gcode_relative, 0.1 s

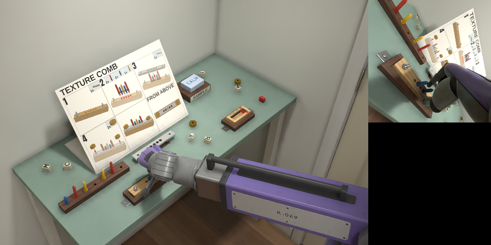R 677 13 51, 0 -41 -91, 98 -17 8, 7, tips 15 29 122, 15 66 123, 6 35 84, -9 32 75, -17 30 67. Base. Camera 115 638 1030, 43 -59 -68, -81 -59 0

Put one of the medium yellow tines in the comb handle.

G91 G1 X0.0 Y0.0 Z10.0 A0.0 B0.0 C0.0 S7.7
